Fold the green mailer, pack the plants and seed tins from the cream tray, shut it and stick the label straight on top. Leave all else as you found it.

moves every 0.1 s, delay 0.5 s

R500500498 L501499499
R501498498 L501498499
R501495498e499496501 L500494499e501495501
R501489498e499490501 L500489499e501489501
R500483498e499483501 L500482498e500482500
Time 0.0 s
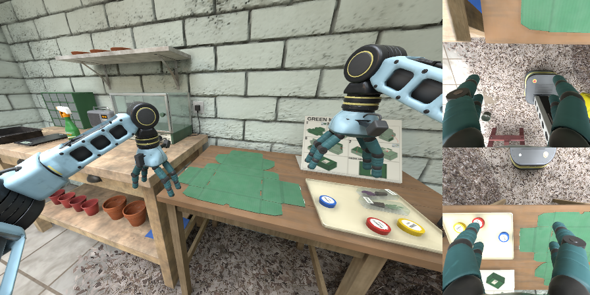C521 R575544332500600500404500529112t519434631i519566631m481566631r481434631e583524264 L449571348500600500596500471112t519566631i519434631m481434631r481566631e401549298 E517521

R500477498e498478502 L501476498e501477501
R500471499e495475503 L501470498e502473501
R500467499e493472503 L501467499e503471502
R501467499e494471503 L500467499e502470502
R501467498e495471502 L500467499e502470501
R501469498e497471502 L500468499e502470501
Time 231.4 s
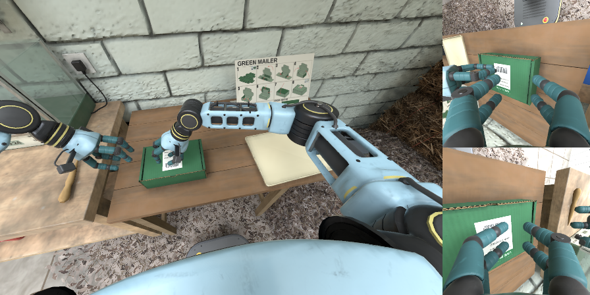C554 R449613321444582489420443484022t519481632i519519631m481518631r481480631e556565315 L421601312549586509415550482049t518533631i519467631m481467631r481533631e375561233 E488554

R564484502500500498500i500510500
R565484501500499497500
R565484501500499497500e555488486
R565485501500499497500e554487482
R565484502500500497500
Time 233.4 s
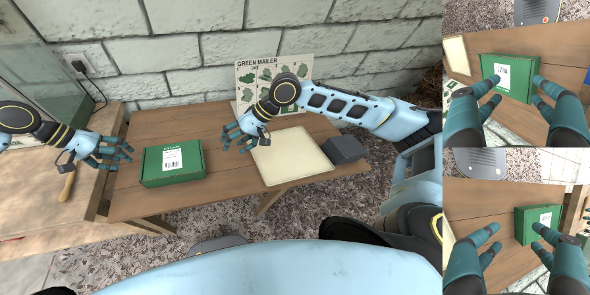C554 R511598324451587490415450483050t519467631i519533631m481533631r481467631e607556296 L421601312549586509415550482049t518533631i519467631m481467631r481533631e375561233 E488554

hold
hold
hold
hold
hold
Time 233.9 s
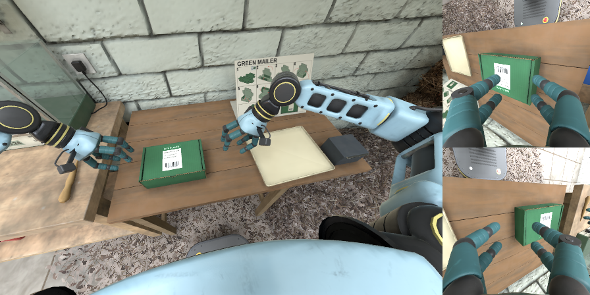C554 R511598324451587490415450483050t519467631i519533631m481533631r481467631e607556296 L421601312549587509415550482049t518533631i519467631m481467631r481533631e375561233 E488554

hold
hold
hold
hold
hold
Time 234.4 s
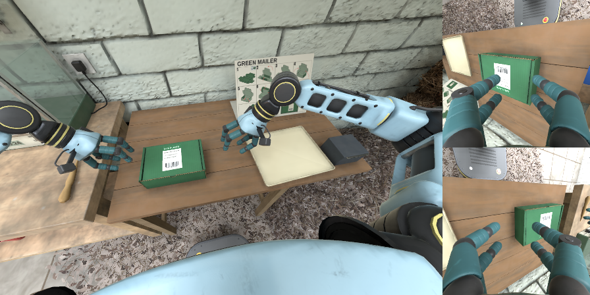C554 R511598324451587490415450483050t519467631i519533631m481533631r481467631e607556296 L421601312549587509415550482049t518533631i519467631m481467631r481533631e375561233 E488554

done
